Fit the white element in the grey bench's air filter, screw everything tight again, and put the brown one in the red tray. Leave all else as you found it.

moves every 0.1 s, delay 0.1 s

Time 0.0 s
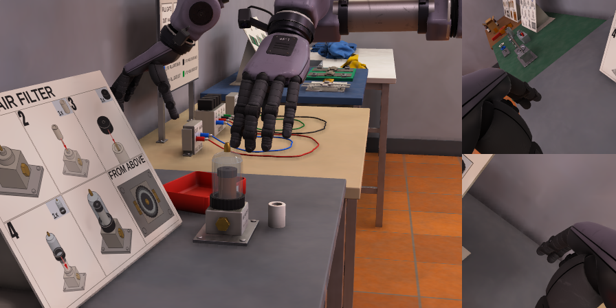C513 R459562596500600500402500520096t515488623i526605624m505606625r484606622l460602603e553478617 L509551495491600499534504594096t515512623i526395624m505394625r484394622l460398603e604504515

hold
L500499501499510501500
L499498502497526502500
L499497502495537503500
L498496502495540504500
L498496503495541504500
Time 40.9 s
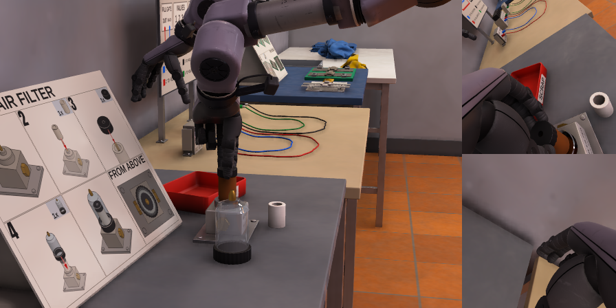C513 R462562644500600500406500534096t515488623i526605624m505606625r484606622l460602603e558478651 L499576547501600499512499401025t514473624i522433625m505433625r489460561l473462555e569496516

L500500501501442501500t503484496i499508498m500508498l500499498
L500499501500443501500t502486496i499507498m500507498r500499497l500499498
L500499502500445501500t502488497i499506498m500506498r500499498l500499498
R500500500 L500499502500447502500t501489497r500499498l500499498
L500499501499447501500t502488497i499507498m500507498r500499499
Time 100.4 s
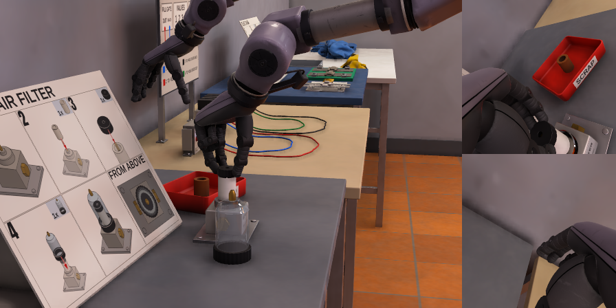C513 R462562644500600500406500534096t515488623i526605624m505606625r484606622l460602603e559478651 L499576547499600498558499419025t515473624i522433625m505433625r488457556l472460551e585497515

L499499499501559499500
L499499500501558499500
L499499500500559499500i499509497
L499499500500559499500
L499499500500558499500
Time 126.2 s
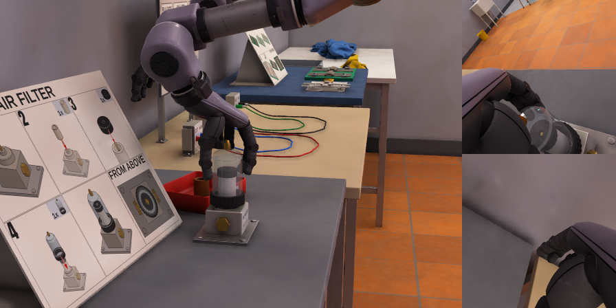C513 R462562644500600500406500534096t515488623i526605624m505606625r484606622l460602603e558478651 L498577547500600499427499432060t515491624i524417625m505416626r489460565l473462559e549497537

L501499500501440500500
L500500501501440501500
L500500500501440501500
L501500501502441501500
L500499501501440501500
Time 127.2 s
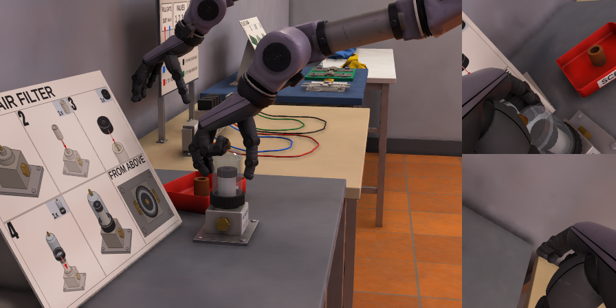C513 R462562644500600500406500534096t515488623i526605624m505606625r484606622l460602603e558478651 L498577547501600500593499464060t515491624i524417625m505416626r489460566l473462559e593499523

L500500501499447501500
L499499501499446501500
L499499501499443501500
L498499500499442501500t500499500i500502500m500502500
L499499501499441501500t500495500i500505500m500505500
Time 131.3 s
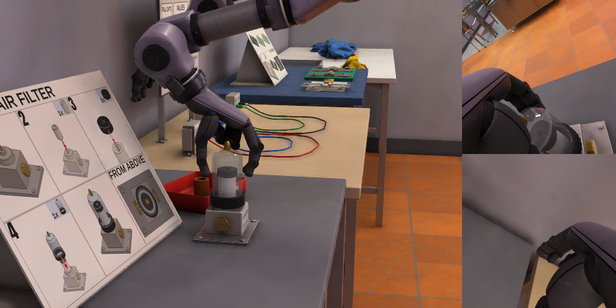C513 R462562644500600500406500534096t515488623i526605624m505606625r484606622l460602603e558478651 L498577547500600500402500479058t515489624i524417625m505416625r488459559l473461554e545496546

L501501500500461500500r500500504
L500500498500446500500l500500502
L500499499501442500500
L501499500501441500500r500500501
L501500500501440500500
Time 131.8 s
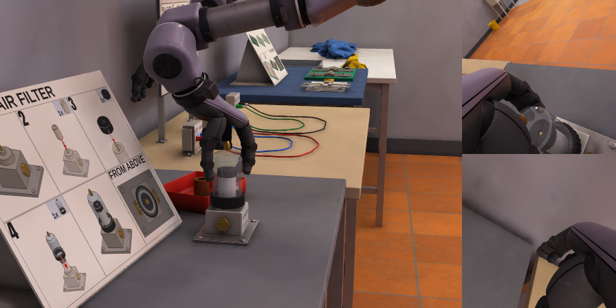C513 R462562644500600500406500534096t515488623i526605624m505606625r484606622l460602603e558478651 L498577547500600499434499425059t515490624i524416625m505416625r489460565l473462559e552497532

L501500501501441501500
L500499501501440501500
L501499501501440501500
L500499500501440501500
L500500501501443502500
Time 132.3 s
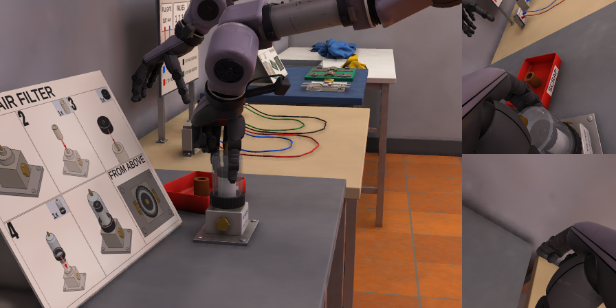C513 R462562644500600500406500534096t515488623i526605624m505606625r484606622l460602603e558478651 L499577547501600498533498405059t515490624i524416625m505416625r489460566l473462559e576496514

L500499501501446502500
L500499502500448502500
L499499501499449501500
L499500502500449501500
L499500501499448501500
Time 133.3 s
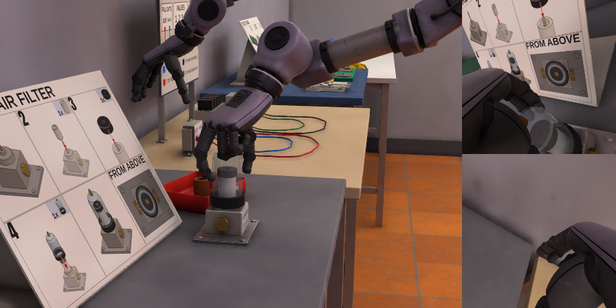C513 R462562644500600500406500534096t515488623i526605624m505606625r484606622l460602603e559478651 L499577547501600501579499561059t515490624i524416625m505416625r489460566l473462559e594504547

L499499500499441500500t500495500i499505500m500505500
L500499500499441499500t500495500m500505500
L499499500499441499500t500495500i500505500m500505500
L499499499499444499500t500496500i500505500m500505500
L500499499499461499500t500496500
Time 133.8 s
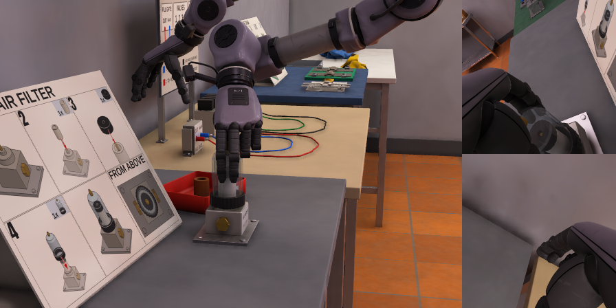C513 R462562644500600500406500534096t515488623i526605624m505606625r484606622l460602603e559478651 L498577547500600501487499599050t515486624i523421625m505421625r489460566l473462559e572504559

L500499500500487499500t501489499i500505500m500505499r500500499l500500499
L501500500500517499500t502476495i499510498m500511496r500500497l500500497
L500500500500542499500t503468492i499514497m500515495
L501500500499556500500t502474494i499512498m500513496r500500497
L501499500499558500500t502476495i499512498r500500497l500500498
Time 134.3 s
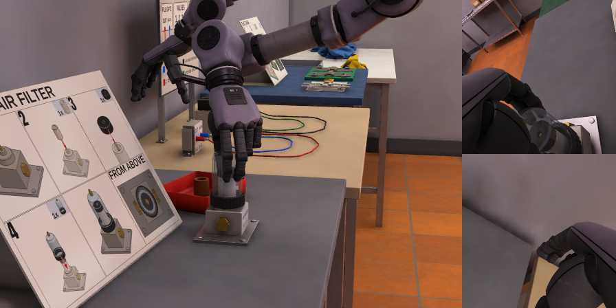C513 R462562644500600500406500534096t515488623i526605624m505606625r484606622l460602603e558478651 L498577547500600501481499598044t515483624i523424625m505424625r489460564l473462557e570504560

L501499500500558500500t501480496i499510499m500511498l500500498
L500500499500560501500t500483497i499509499m500509498r500500497l500500498
L501500499500560501500t500486497i499507499m500508498l500499498
L501500499500559501500t500488498i500506499m500507498r500499497l500499498
L501500499500558501500t500490499m500506499r500499497l500499498
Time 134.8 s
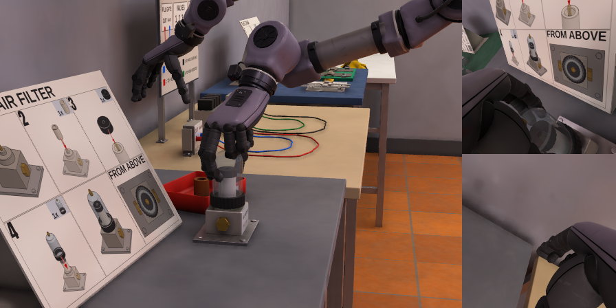C513 R462562644500600500406500534096t515488623i526605624m505606625r484606622l460602603e558478651 L498577548501600500574499567045t516483624i523424625m505424625r489460559l473462554e593505549

L501499499500556501500t500489499l500499498
L501499499501554500500t500488498r500499498
L500500499501553500500t499487498l500499499
L500500499501553500500
L500500499500552500500
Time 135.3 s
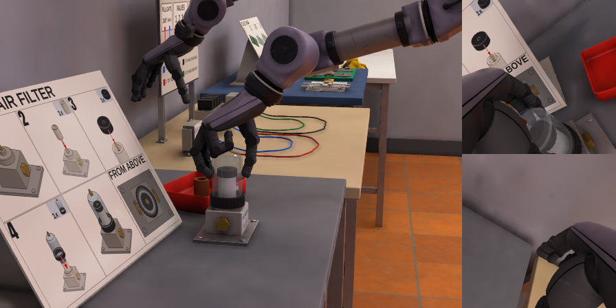C513 R462562644500600500406500534096t515488623i526605624m505606625r484606622l460602603e558478651 L499577548501600499597499477045t516484624i523424625m505424626r488458556l472461552e596501529

L500500499501553500500
L500500499501554500500
L499500498501558499500
L499499499501560499500
L499499499501560499500m500507498r500499500
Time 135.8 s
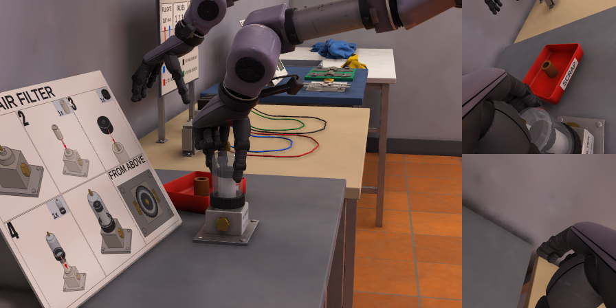C513 R462562644500600500406500534096t515488623i526605624m505606625r484606622l460602603e559478651 L499578547500600499538499408045t515483624i523423625m505423626r488458556l472460551e579496514

L499500499501559500500
L499500499500559499500
L499499500500559499500
L499499500499559499500t500491499i500505500m500506499
L499500500499560499500t500497500i500501500m500502500
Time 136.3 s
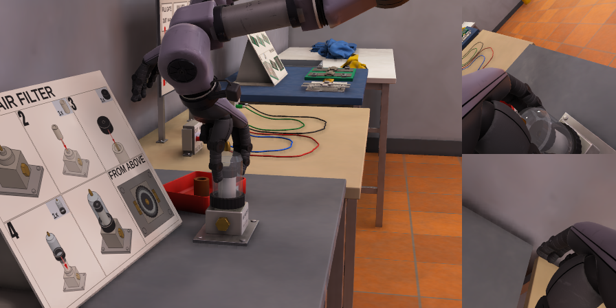C513 R462562644500600500406500534096t515488623i526605624m505606625r484606622l460602603e559478651 L499578547499600500440499420045t515483624i523423625m505423625r488457556l472460551e555497529

L499499501499554499500t500501500i500499500m500499500
L499499501499535499500
L500499500499514499500t500501500i500499500m500499500
Lt500501500i500499500m500499500
Lt500503500i500497500m500496500
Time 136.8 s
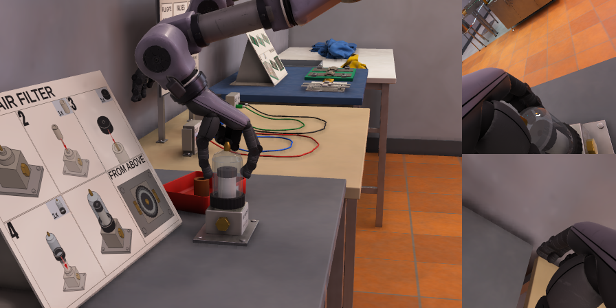C513 R462562644500600500406500534096t515488623i526605624m505606625r484606622l460602603e559478651 L498577547500600501402500480049t515485624i523422625m505422626r488457556l472460551e545496546

Lt500506500i501495500m500493500r500501503l500501503
Lt500505500m500495500r500503506l500501504
Lr500503507l500501505
L500501500500488500500r500501506l500501505
L500501500500467500500r500500504
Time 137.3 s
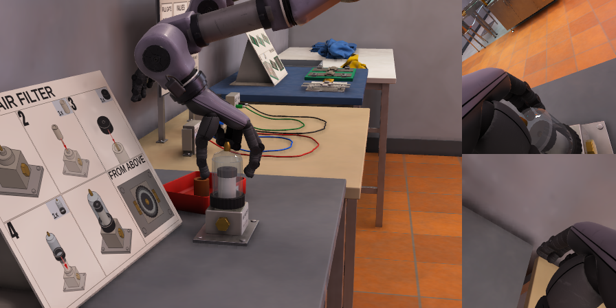C513 R462562644500600500406500534096t515488623i526605624m505606625r484606622l460602603e558478651 L498577547500600500402500480060t515490624i524417625m505416626r489460561l473461555e545496546

L500500499500451500500r500500503
L500499499500445500500l500500501
L501500500501444500500
L501500500501443501500
L501499500501444501500
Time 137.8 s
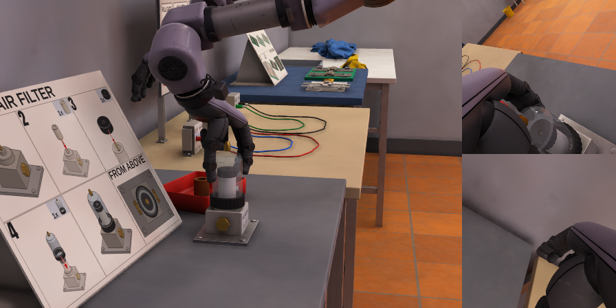C513 R462562644500600500406500534096t515488623i526605624m505606625r484606622l460602603e558478651 L498578547500600499445499417060t515491624i524417625m505416626r489460566l473462559e555497529

L501499500501443501500
L500500500501445501500
L500500501501444501500
L500500501501444501500
L501499501501446501500
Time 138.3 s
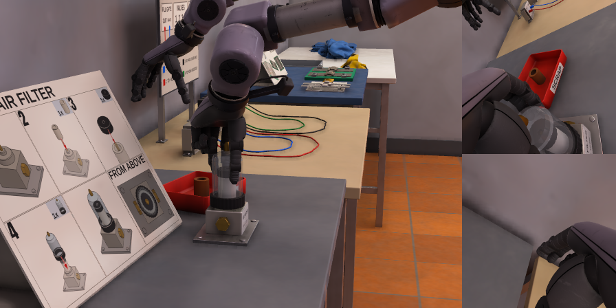C513 R462562644500600500406500534096t515488623i526605624m505606625r484606622l460602603e558478651 L498578547501600498529498404060t515491624i524417625m505416626r489460566l473462559e578496514

L500499501500447501500
L499499501500448502500
L499500501500448502500
L500500501499449501500
L500500501499449501500
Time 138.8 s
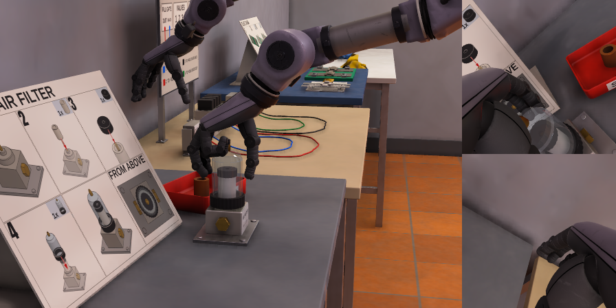C513 R462562644500600500406500534096t515488623i526605624m505606625r484606622l460602603e558478651 L498577547501600500597499476060t515491624i524417625m505416626r489460566l473462559e596501528

L499500501499446501500
L499500501499444501500
L499499500499444500500
L499499500499444500500
L499499500499445500500
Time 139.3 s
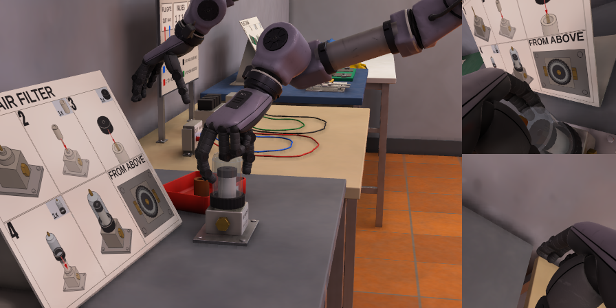C513 R462562644500600500406500534096t515488623i526605624m505606625r484606622l460602603e559478651 L499578547501600501576499565060t515491624i524417625m505416626r489460566l473462559e594505548

L499499500499445500500t500498500i500502500m500502500
L499499500499443499500t500495500i500505500m500505500
L499499500499444499500m500505500
L499499499499444499500t500495500i500505500m500506500
L500499499499448499500t500496500i500504500m500505500
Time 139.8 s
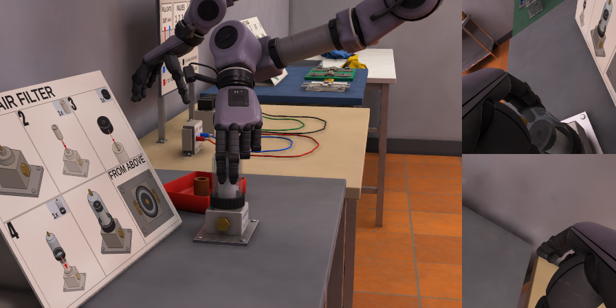C513 R462562644500600500406500534096t515488623i526605624m505606625r484606622l460602603e559478651 L498578547499600501488499599052t515487624i523420625m505420626r489460566l473462559e572504559

L500499499499465499500t500496500
L500499500500490499500t500494500i500503500m500504499
L501500501500520499500t501481497i499508499m500511497r500500498l500500498
L501500501500544499500t502470492i499514497m500516494r500500497
L501501501500557500500t502474493i499512497m500514495l500500498
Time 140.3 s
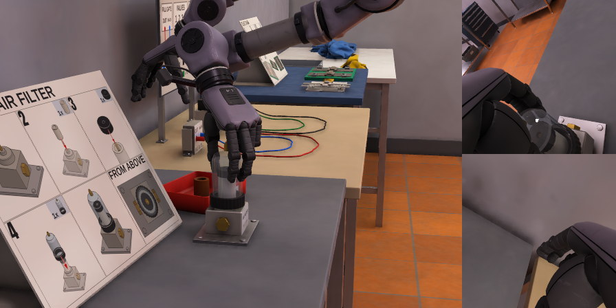C513 R462562644500600500406500534096t515488623i526605624m505606625r484606622l460602603e559478651 L498577547500600500452500588045t515483625i523424625m505423626r489460565l473462559e562502560

L501500500500559500500t501477495i499513498m500514496r500500497l500500498
L502500500500560500500t500481497i499510499m500512498r500500497l500500498
L501500500499560500500t499484497i499509499m500510498l500500498
L502500500500559501500t499487498i500507499m500508498r500500497l500500498
L502500499500560501500t499490498i500504499m500506498l500499498
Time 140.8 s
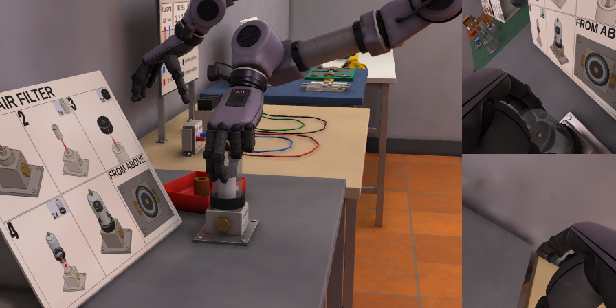C513 R462562644500600500406500534096t515488623i526605624m505606625r484606622l460602603e558478651 L498577547501600500549499587044t516483624i523425625m505424626r489460561l473462555e586505554

L502500499500560501500t499493499i500503500m500506499r500499497l500499498
L501500499500559500500t499494499m500505499l500499498
L501500498501555500500t499491499i500505500m500507499r500498499
L501500498501552501500t499489499i500506499r500498499l500499499
L501500498500550501500l500499499
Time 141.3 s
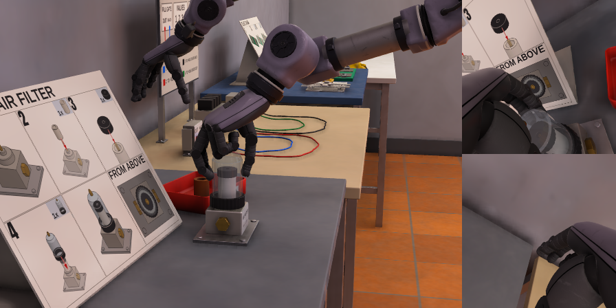C513 R462562644500600500406500534096t515488623i526605624m505606625r484606622l460602603e558478651 L498578548501600499600499503045t516484624i523424626m505424626r488459557l472461552e598502535

L501500498500550500500i500505499r500499499
L500500498500552499500t499483497i500508499m500510497r500500501
L500500498501555499500t500471493i499514497m500516495l500500501
L500500498501557500500t501462488i499519496m500520493
L499500498501559500500r500500499l500500499
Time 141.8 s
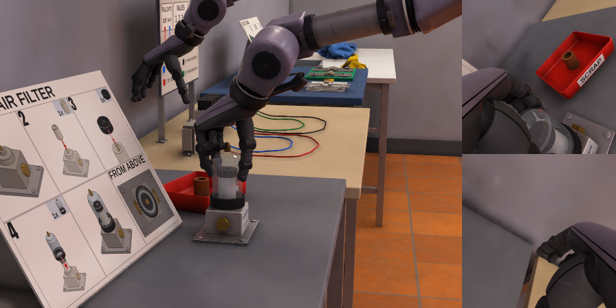C513 R462562644500600500406500534096t515488623i526605624m505606625r484606622l460602603e559478651 L499578548500600499565499424044t516483624i523425625m505424626r488457557l472460552e586498517

L498500498501559499500m500520493l500500499
L498500498500559499500
L498500499500560500500t502464489m500520494
L498500499500559500500t502466490i499517496m500519494
L497500500500560499500t501468491m500518494
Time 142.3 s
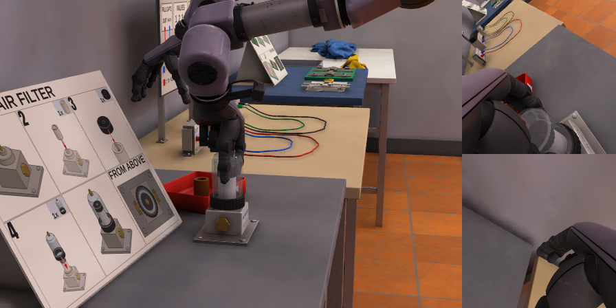C513 R462562644500600500406500534096t515488623i526605624m505606625r484606622l460602603e559478651 L499578547499600500468499405043t515482624i523425625m505424625r488457556l472460551e562497522

L498500500499560499500t501470492i499516497m500517495
L498499500499552499500t499471492i499515497
L499499500499533499500t497472493
L499499501500513499500t491472493i499516497m500515496
Lt488472492m500515495
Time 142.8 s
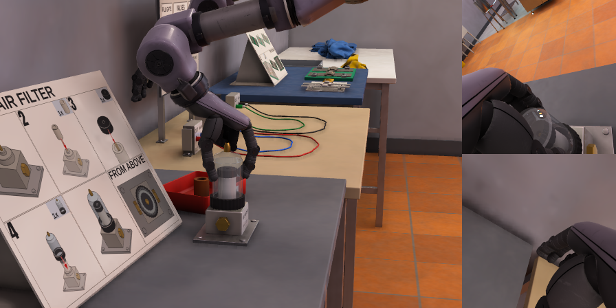C513 R462562644500600500406500534096t515488623i526605624m505606625r484606622l460602603e559478651 L499578547499600501407500463042t524481624i523425625m505425625r488457556l472460551e546496543

hold
Lt493481496i500510498m500510497
Lt498496500i500502500m500503500
L499499500t500501500i500499500m500499500
hold
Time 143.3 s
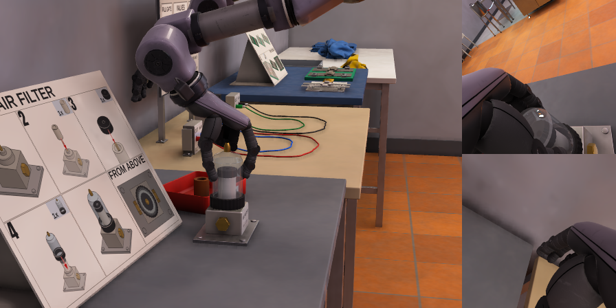C513 R462562644500600500406500534096t515488623i526605624m505606625r484606622l460602603e559478651 L499578547500600501406500465043t526482624i523424626m505424626r488457556l472460551e546496543

Lt499501500m500499500
Lt499501500i500500499
L500495499499497500500t499504500i500497500m500497500
L500483499499485500500t495508500i501493500m500493499r500501503l500501503
L500469499500473501500t492510500i501490500m500489499r500501505l501502505
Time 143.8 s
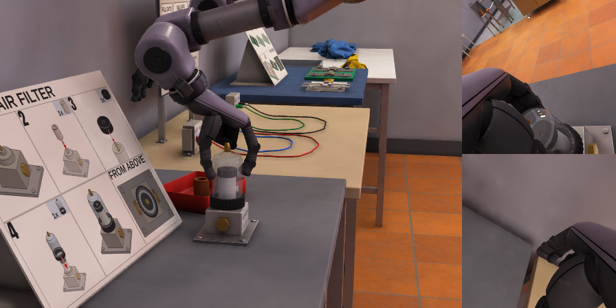C513 R462562644500600500406500534096t515488623i526605624m505606625r484606622l460602603e558478651 L498576547500600500407500463050t525485624i523420625m505421626r488457556l472460551e546496543

L500458498500463501500t493510500i501490500m500489499r500501505l501502506
L502452498501458503500t495510500i501490500m500490500r500501505
L508453499503457508500i501495500m500495500r500501505l500500503
L518456500504458513500t498504500r500501504l500500502
L531466502506459515500t499501500
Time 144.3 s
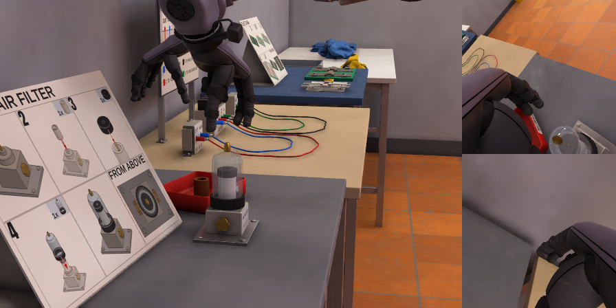C513 R462562644500600500406500534096t515488623i526605624m505606625r484606622l460602603e558478651 L499554546491600498451494413078t516500625i525407626m505407625r489459565l473462558e563494515

L539475504508461515500
L542485505510465514500
L536492505510471513500
L522497504507483509500
L509499501503494504500
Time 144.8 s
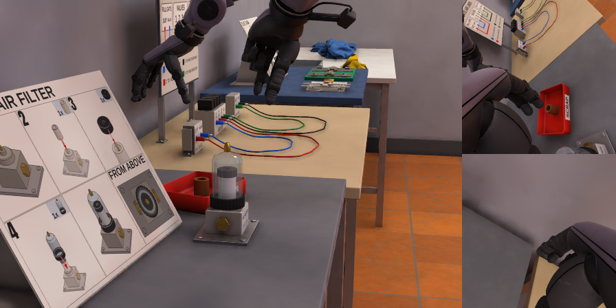C513 R462562644500600500406500534096t515488623i526605624m505606625r484606622l460602603e558478651 L516545548469595497510501401078t516500625i525407625m505407625r489460566l473462559e594472485

L500499500501499501500
hold
hold
hold
hold
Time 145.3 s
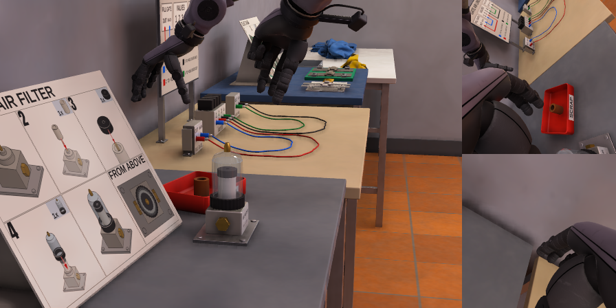C513 R462562644500600500406500534096t515488623i526605624m505606625r484606622l460602603e558478651 L517545548467594498512502401078t516500625i525407625m505407625r489460566l473462559e598471485

hold
hold
hold
hold
hold
